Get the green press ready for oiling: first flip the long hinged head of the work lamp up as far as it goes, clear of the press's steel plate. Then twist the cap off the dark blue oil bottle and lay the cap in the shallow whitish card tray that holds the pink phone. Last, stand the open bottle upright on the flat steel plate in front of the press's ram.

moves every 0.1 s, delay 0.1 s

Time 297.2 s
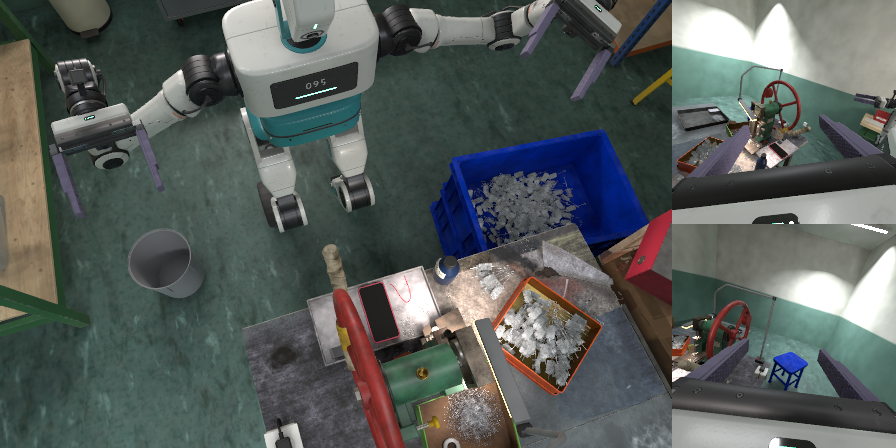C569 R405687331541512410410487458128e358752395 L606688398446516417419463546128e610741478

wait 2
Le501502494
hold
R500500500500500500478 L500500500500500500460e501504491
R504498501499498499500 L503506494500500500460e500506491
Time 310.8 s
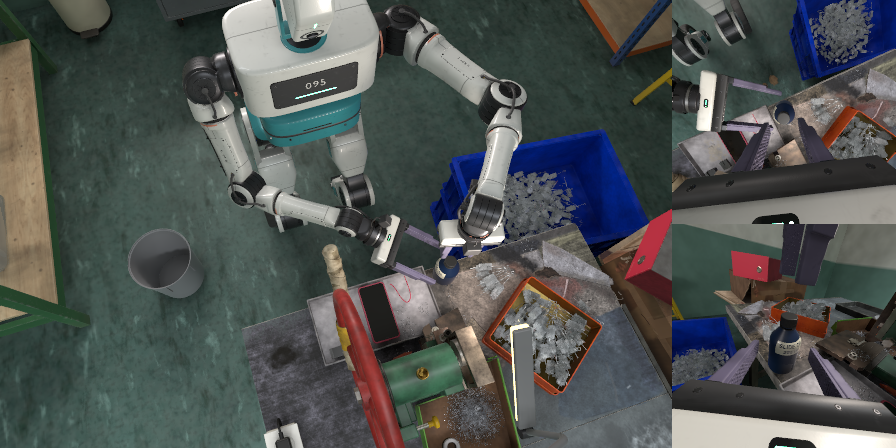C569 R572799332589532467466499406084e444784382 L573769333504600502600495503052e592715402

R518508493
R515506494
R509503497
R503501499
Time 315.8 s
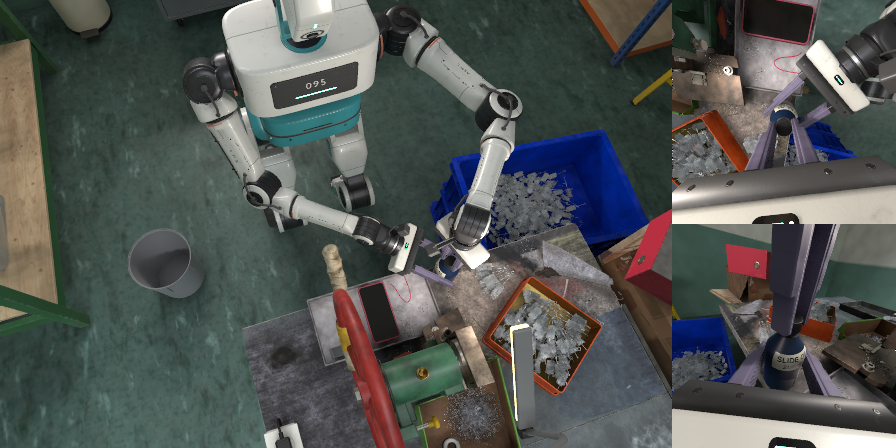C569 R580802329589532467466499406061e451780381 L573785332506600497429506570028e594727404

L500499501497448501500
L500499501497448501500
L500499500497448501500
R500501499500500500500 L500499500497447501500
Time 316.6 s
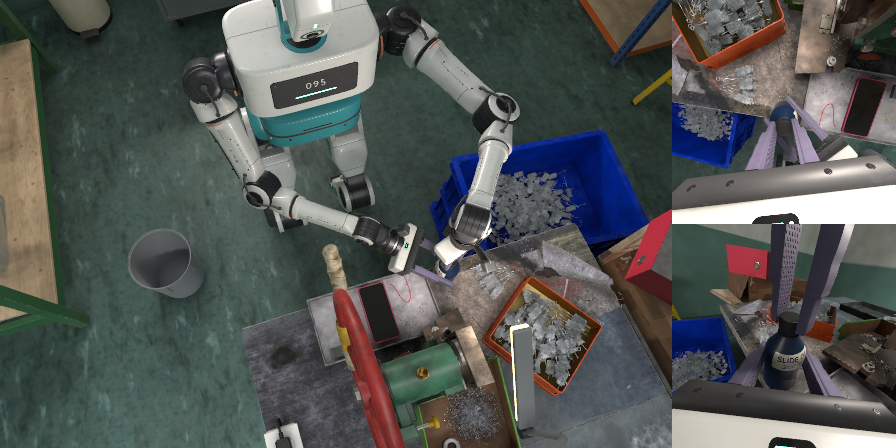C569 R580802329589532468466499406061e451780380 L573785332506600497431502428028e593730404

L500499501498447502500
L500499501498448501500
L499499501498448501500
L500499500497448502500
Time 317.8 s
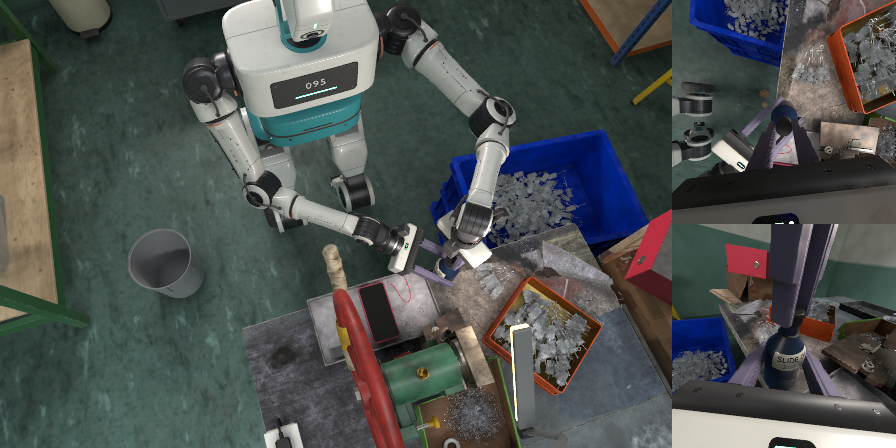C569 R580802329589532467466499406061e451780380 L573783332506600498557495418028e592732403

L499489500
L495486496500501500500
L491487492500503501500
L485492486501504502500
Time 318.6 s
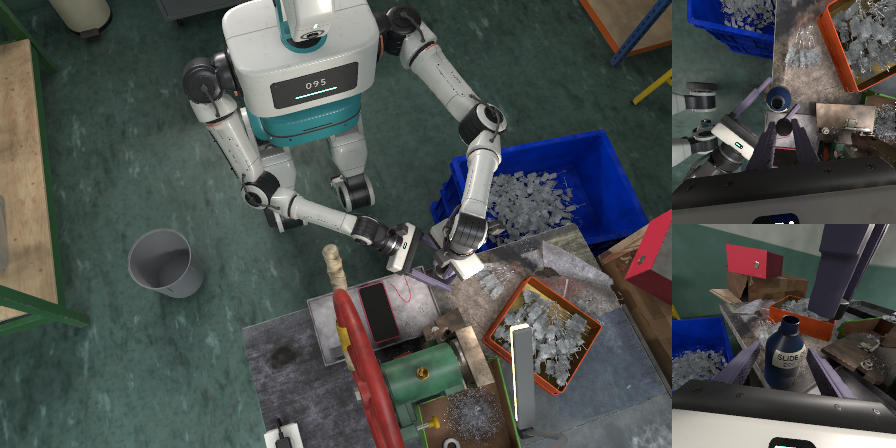C569 R576801331589532467466499406086e445783381 L563778323501600500549499413028e580727393

R458484515 L488523487500506501500
R456484516 L493528492500505500500
R458485516 L496530496499505500500
R467488513 L498531498499506500500
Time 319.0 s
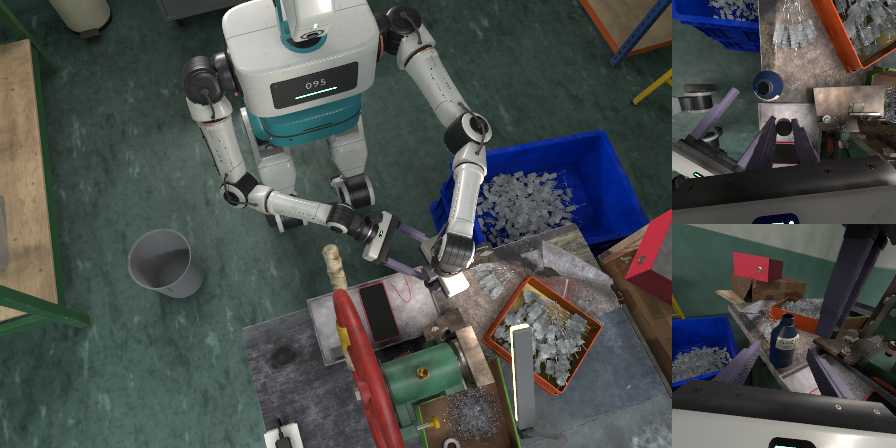C569 R558794337589532467466499406086e428789386 L559788318500600500542500409028e575731391

R477491509 L499531498499506500500
R489495504 L499529498500505500500
L499527499500505500500
R500500500 L499522499500506500500
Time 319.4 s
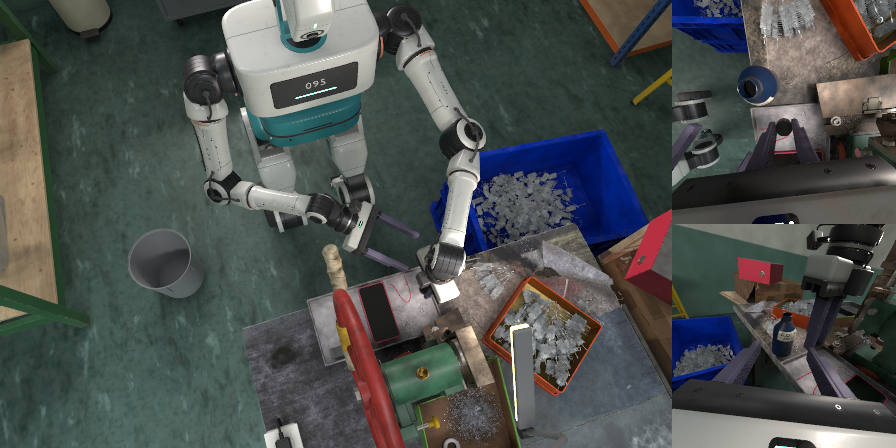C569 R550791340589532467466499406086e422789387 L558801317500600500534500406028e573737391

L499517499500506500500
L499512499499505500500
L500510500499503500500
L501509500
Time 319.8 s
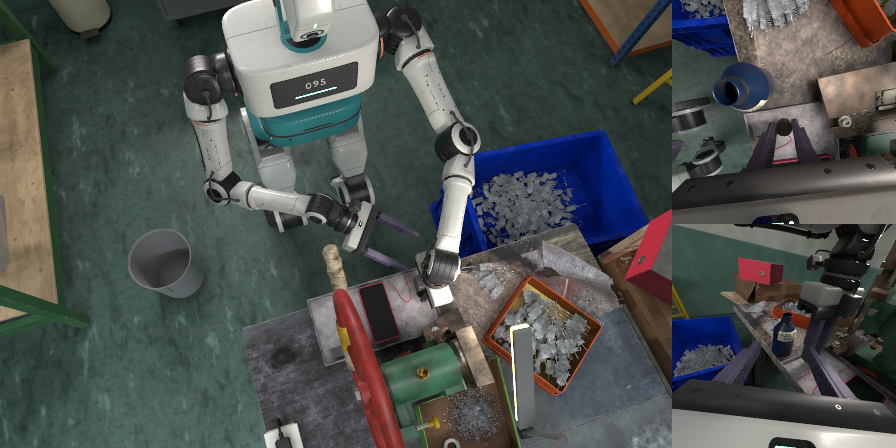C569 R550791340589532467466499406086e422789387 L557808317500600499526499403028e572739391

L500509500
L499509500
L500508500
hold
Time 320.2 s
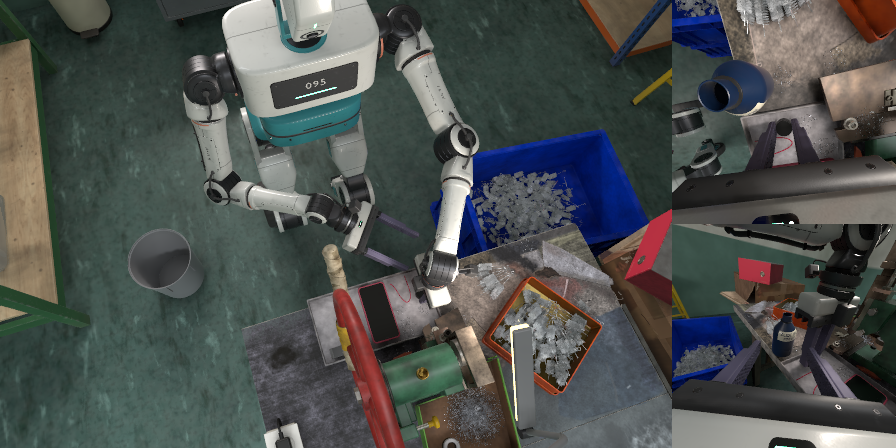C569 R550791340589532467466499406086e422789387 L558812317500600499526499403028e571741391

hold
hold
L500501500500500500516
hold
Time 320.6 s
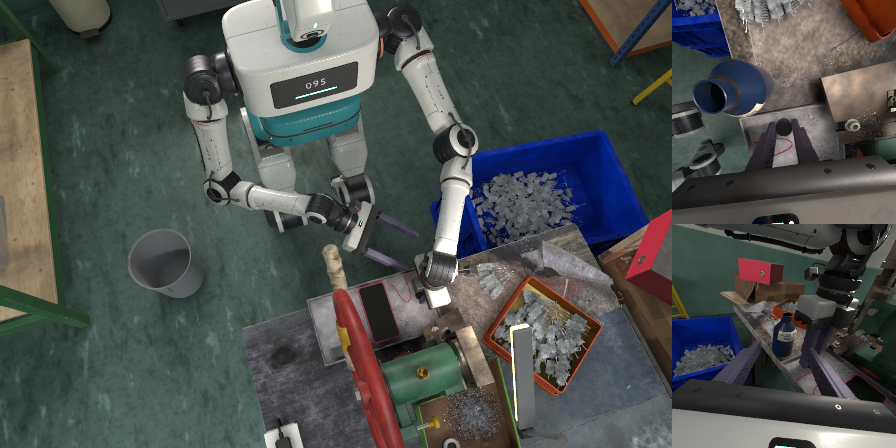C569 R550791340589532467466499406086e422789387 L558813317500600499526499403028e571741391

hold
hold
hold
hold
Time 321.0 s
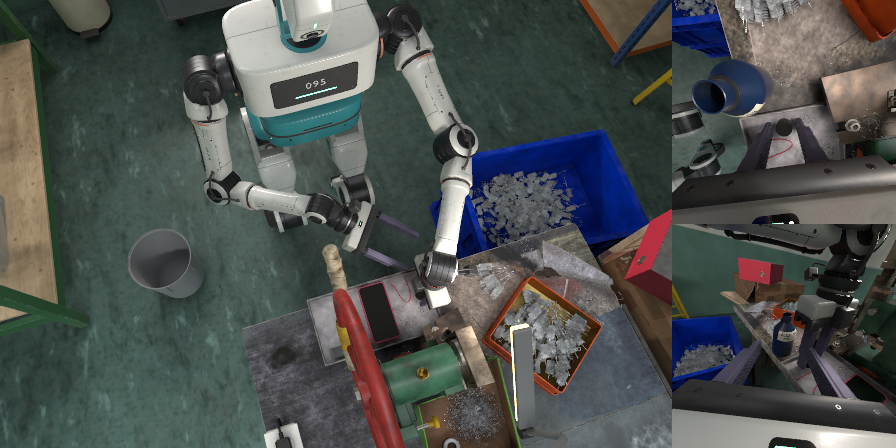C569 R550791340589532467466499406086e422790387 L558813317500600499526499403044e571741391

hold
L500492500
L500479500
L500464499
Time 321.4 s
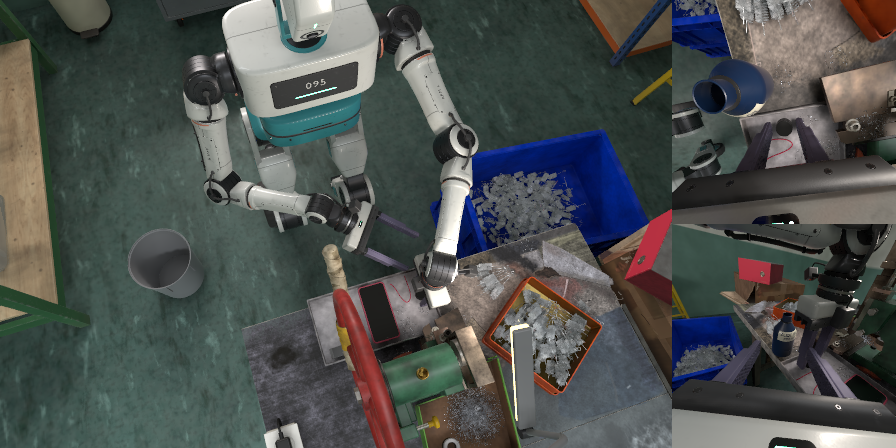C569 R550791340589532467466499406086e422789387 L558810317500600499526499403044e572739391

L500454500500500500540
L502449502499498502540
L505448504497494503540
L510460508494490507540
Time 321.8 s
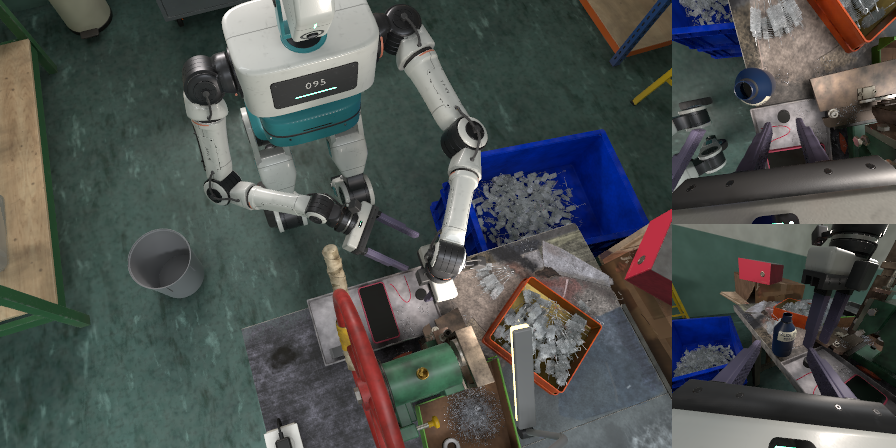C569 R550791340589532467466499406086e422789387 L558790317499600498528498404048e578731392

L514478513490486511540
L518493517489484514523
L519500518489483515500
L518504516490483516500
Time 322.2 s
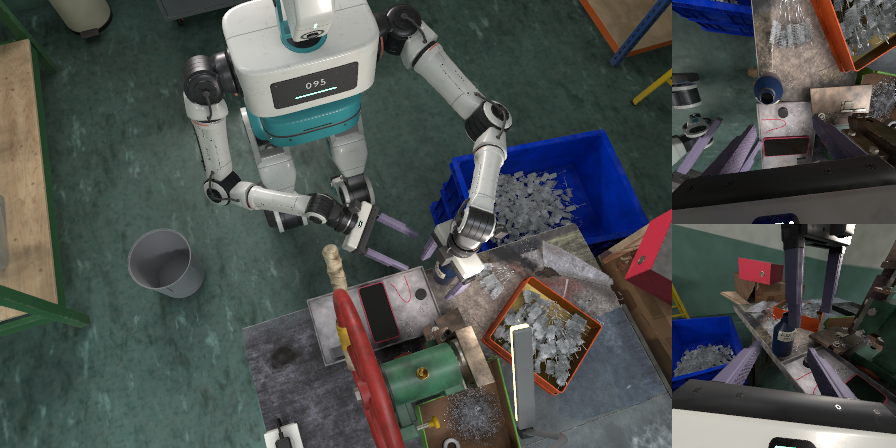C569 R550791340589532467466499406086e422789387 L565781323485597481549490413104e596737409

L518507516491484516500
L516507514492487514500
L511505510494490511500
L506503506497494507500
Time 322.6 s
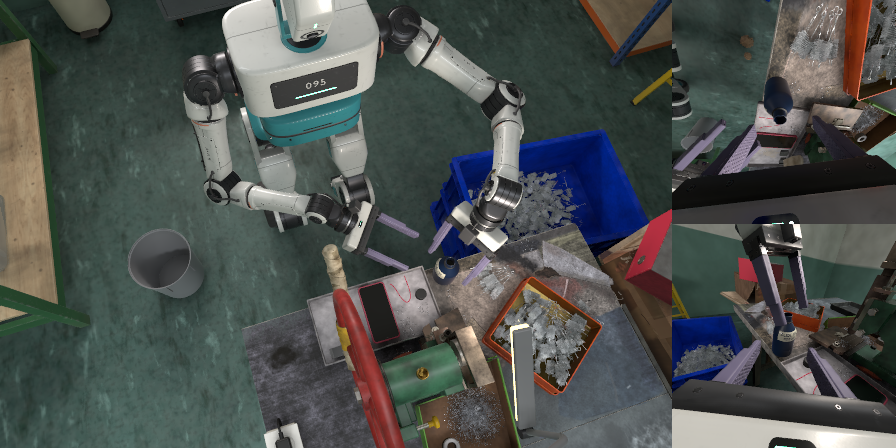C569 R550791340589532467466499406086e422789387 L572784330471588463569492428104e606743428

hold
hold
hold
hold
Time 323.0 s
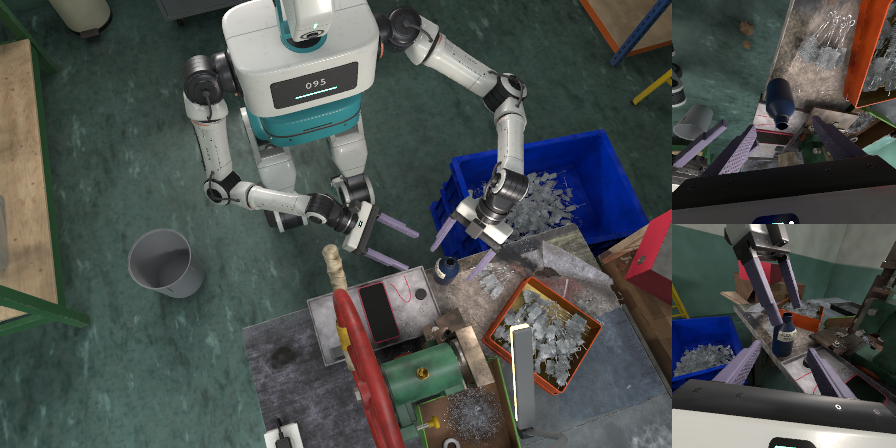C569 R550791340589532467466499406086e422789387 L573784331469586460572494430104e606744429

L500511499501500500488
L499522497
L498530497
L498533497500500499500
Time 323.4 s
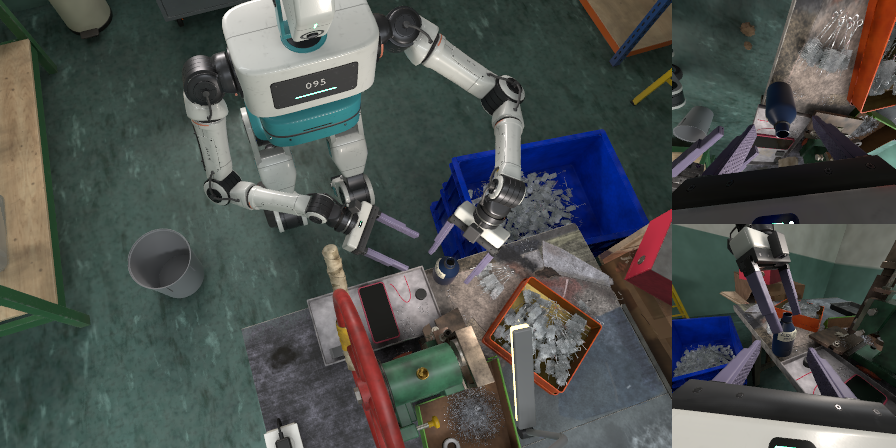C569 R550791340589532467466499406086e422790387 L572792330469587461571495430092e605747429

L498531497500500499492
L498525497500500499500
L499520498
L499517499
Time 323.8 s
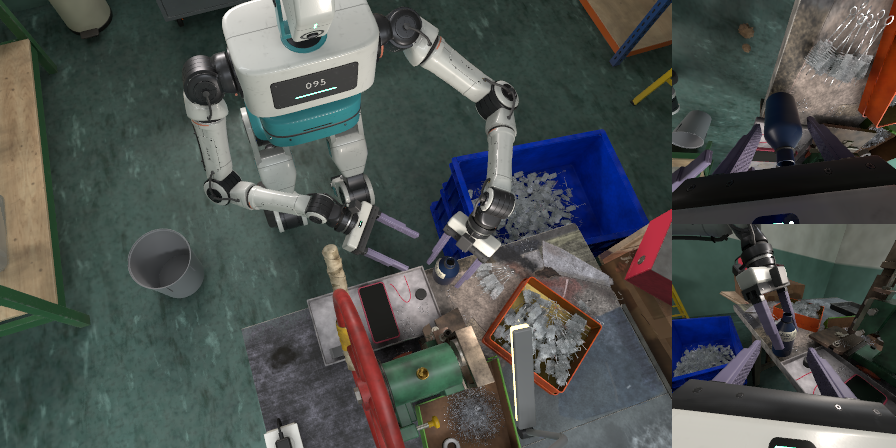C569 R550791340589532467466499406086e422789387 L572804328470587462571494430084e603751429

L500510499
hold
hold
L499499500500500500471
hold
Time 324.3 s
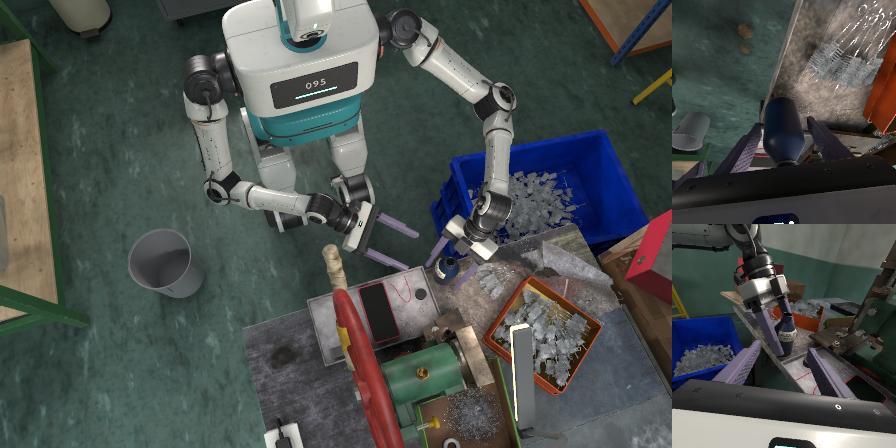C569 R550791340589532467466499406086e422789387 L572806328470587461571494430084e602752429

L500500500
hold
hold
hold
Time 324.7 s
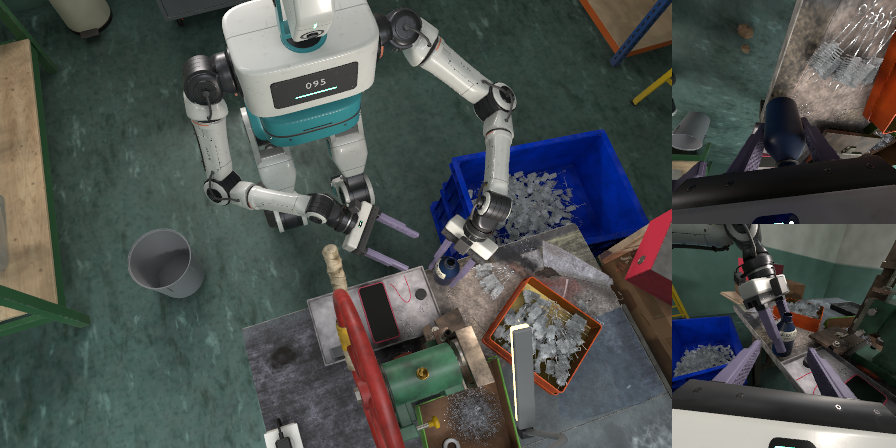C569 R550791340589532467466499406086e422789387 L571806328470587461571494430061e602752429

L500500500500500500492
hold
hold
L500488500500498502500
L500475500501497503500
